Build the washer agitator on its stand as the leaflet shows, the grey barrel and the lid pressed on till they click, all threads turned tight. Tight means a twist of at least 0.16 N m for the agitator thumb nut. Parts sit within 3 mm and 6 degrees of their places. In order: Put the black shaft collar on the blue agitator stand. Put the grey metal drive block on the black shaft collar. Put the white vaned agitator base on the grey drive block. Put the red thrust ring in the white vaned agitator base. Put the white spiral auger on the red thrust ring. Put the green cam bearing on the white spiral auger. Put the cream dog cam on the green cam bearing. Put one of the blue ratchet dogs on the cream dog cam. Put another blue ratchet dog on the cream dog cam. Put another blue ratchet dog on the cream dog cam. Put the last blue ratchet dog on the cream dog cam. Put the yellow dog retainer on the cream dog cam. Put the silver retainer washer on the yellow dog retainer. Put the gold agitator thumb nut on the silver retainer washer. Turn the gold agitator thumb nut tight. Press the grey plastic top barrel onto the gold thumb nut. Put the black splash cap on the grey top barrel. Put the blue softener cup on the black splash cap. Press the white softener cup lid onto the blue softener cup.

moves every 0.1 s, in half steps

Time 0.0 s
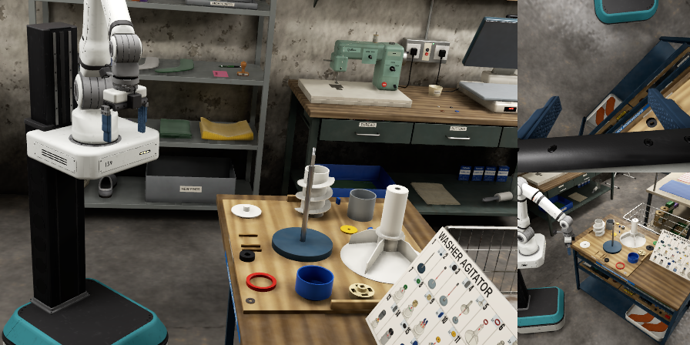C522 R424648656500600500561500579110e391543729

hold
B501500498
B502500491
B504500481
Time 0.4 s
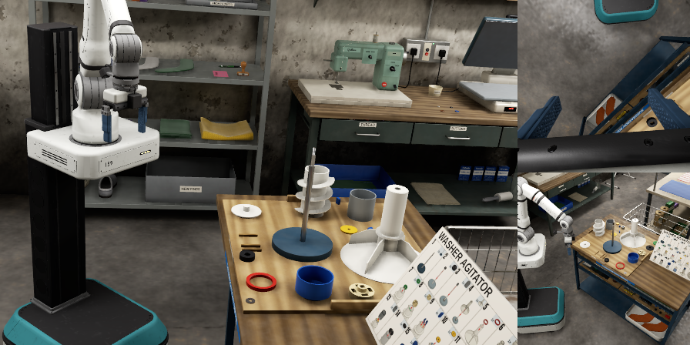C522 R424648655500600500561500579110e391543729

B507500468
R499500499 B510499455
B512499444
R499500499 B513499433
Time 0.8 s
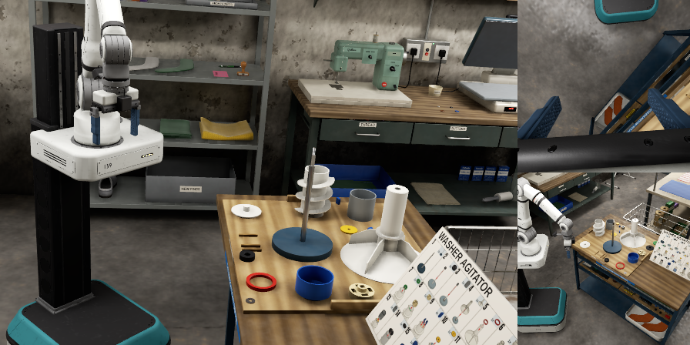C522 R418648648500600500568500573110e392543725

B515498423
B517498413
B518497406
R500500500 B519497398
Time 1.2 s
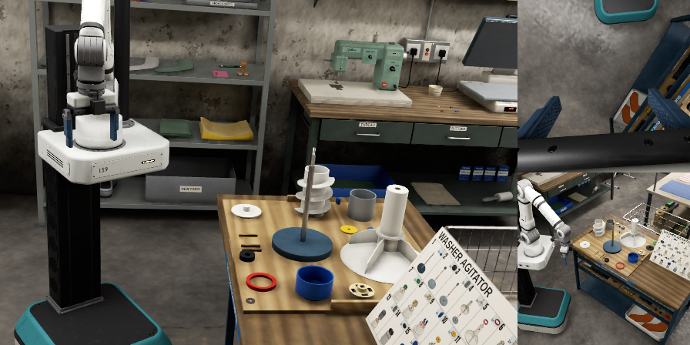C522 R404648637500600500580500560110e393543718

B520495393
R499500499 B522494391
R499502496500502500500 B521494387
B521493385
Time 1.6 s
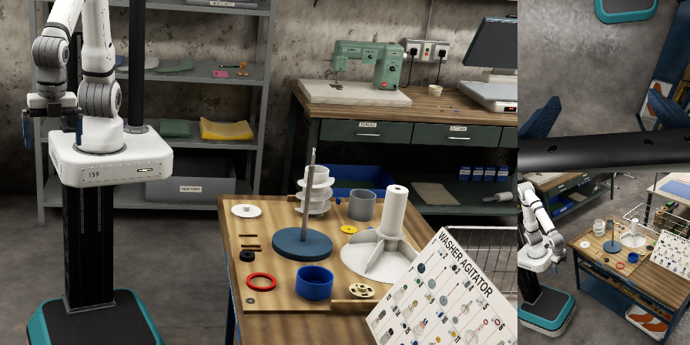C522 R381648628500600500593500536110e391543709

B523489391
B523489403
B518493412
B518489418
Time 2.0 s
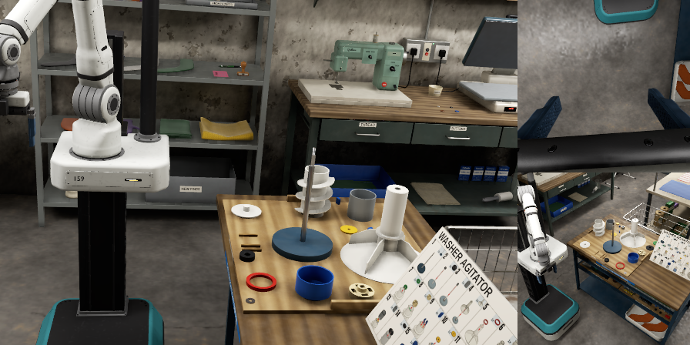C522 R356648625500600500600500509110e387543699

B518484431
B515487435
B512487435
R509494508499498501500 B514483448
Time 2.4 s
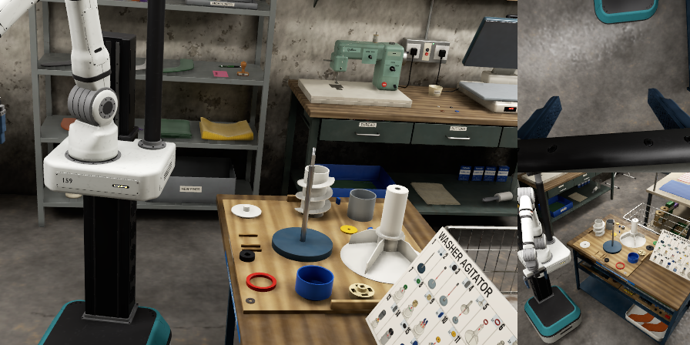C522 R337647626500600500599500490110e382543692

B512482456
B509484460
B509482467
R499500499 B508481476
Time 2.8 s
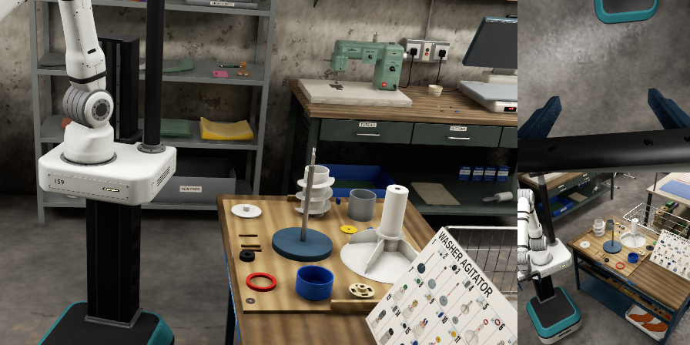C522 R328648627500600500598500481110e379543689

B506481482
hold
R504498501
hold
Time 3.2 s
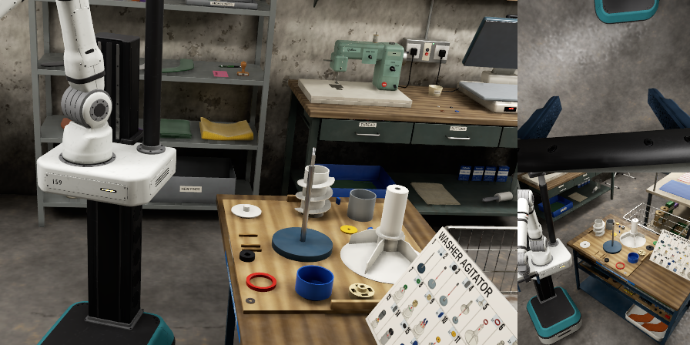C522 R326648628500600500598500479110e379543689

hold
hold
hold
hold
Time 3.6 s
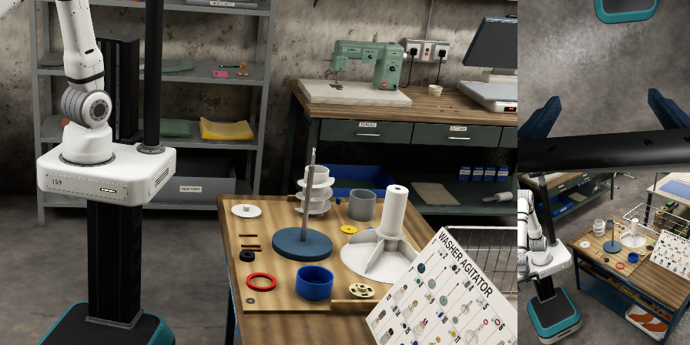C522 R326648628500600500598500479110e378543689

hold
hold
hold
B500500501
B501500504
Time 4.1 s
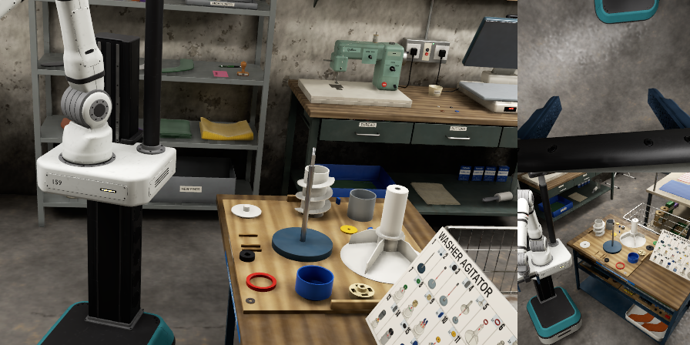C522 R326648628500600501598500479110e379543689

B504500510
B506500518
B506500529
B507500538
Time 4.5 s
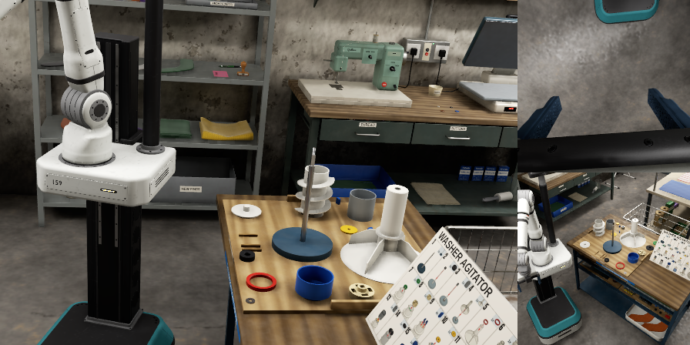C522 R328648626500600500598500481110e379543688

B508501547
R503500497 B508501554
B509501563
B509501569
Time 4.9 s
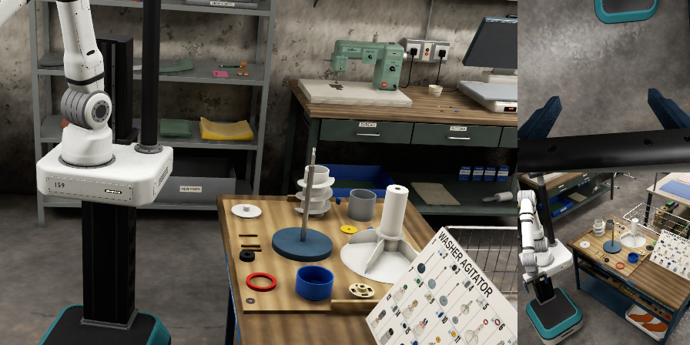C522 R336648617500600500600500490110e381543684

B510502578
R501500499 B511502585
B513503590
B513504596
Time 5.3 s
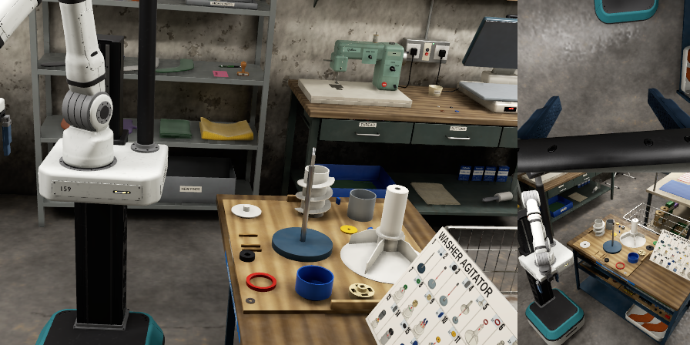C522 R351648606500600500600500506110e385543679

B514504603
R500500500 B514505607
B516508608
B515506609
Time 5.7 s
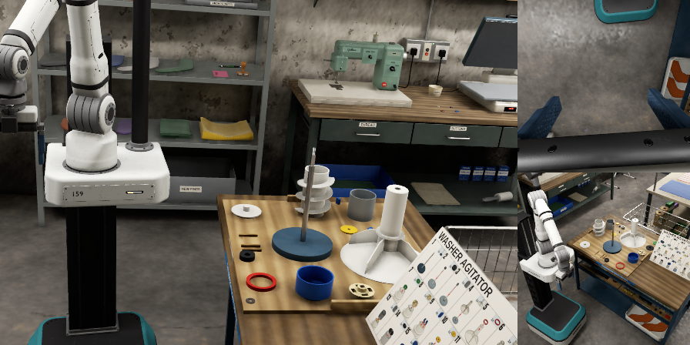C522 R376648593500600500596500527110e392543672

B514507613
B518511607
B519512599
R507502499 B515505589
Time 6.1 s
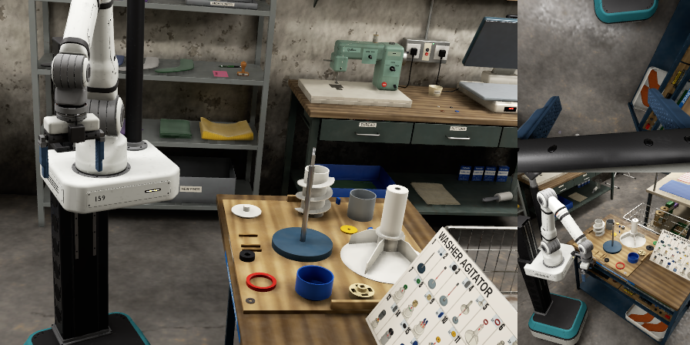C522 R412648587499600500584501554110e403543667

B515509593
B517514586
B515510588
B516510596
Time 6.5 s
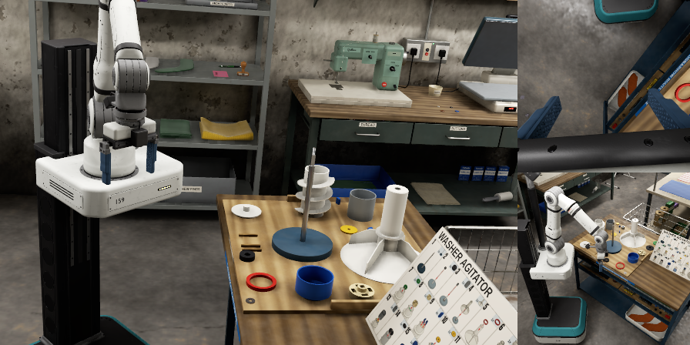C522 R442648589499600500567501575110e413543664

B520517586
B518514582
R500500500 B515509578
B517515576
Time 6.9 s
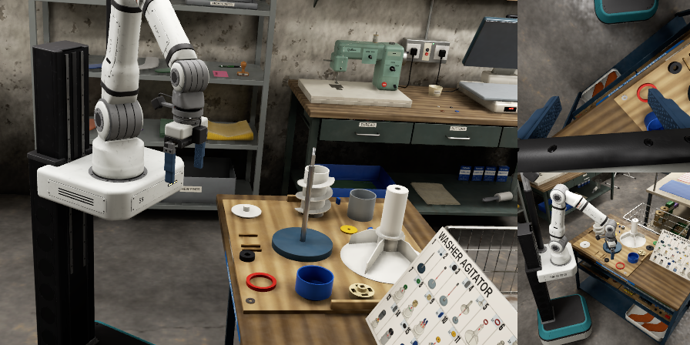C522 R470648598500600500545500589110e425543665

B516517574
B512513574
B511515575
B512521565
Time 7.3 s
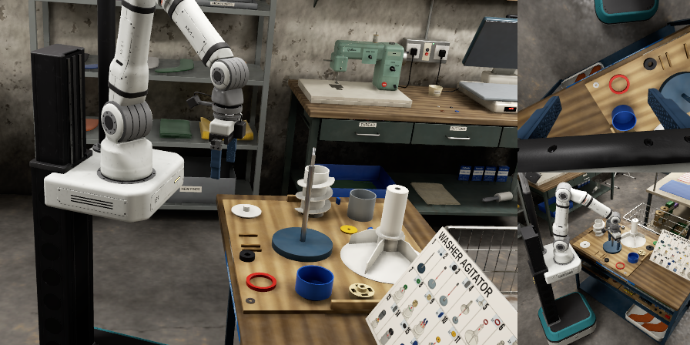C522 R494648612500600500524500597110e436543667

B509518563
B508517564
B509521555
B507522550
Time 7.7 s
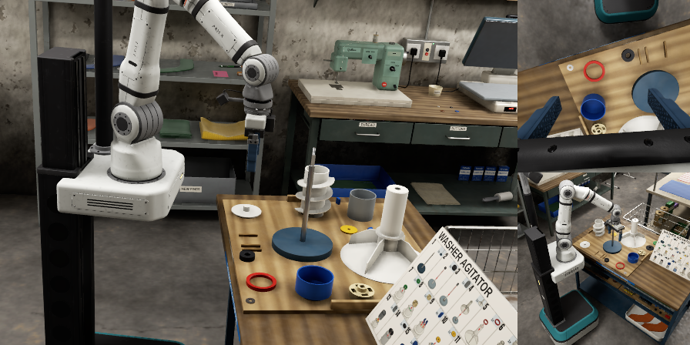C522 R512648628500600500506500600110e444543671

B505520547
R489498489 B505522542
B504524534
B501522531
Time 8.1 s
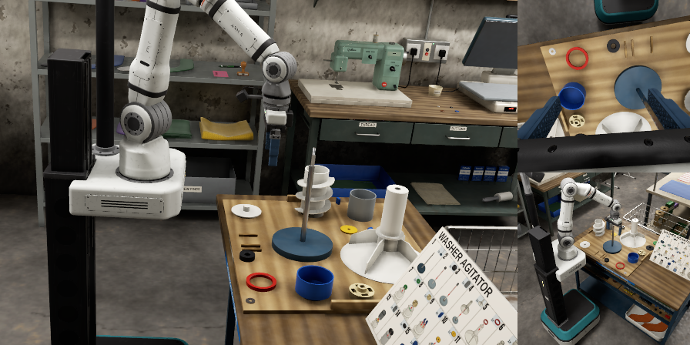C522 R522648640499600500494500600110e449543674

B501523529
B501525523
B500524519
B499524513
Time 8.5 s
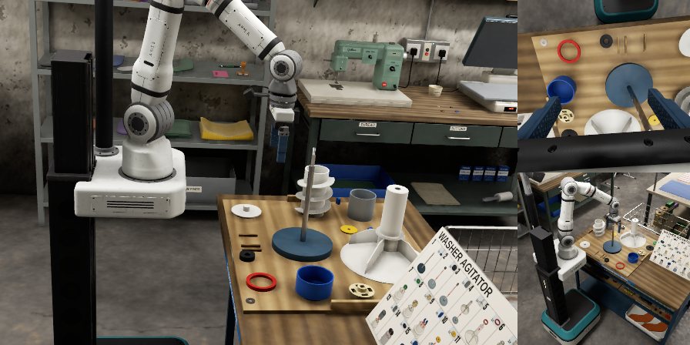C522 R526648646499600500489500599110e451543675

hold
hold
R503500500
hold
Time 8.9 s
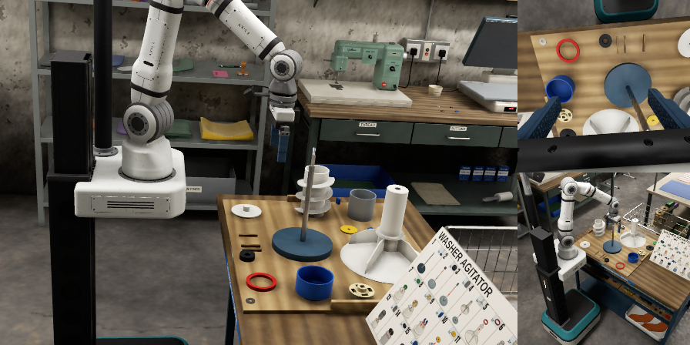C522 R526648646500600500488500599110e451543675

hold
hold
R500500500
hold
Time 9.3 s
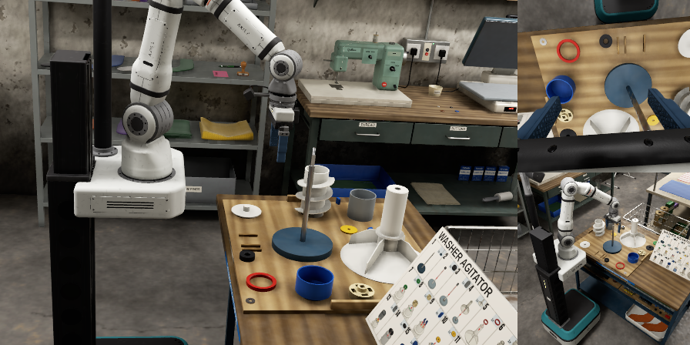C522 R525648646500600500488500599110e450543675

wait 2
B500500500
R500508500e500510500
R500524500e500526500
R500542500e501540499
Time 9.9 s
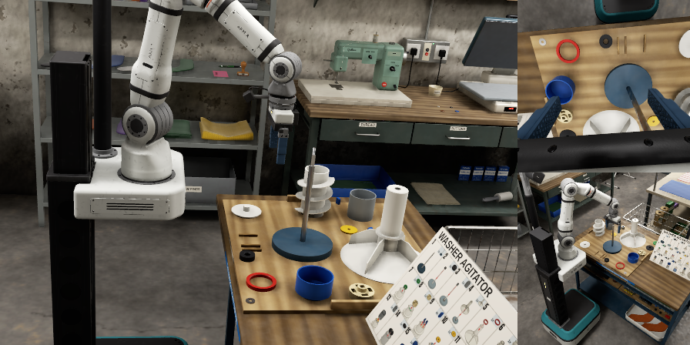C522 R525651646500600500488500599110e450545675

R500550500e503544500
R500548500e501544499
R500540500e499542501
R500524500e496532501
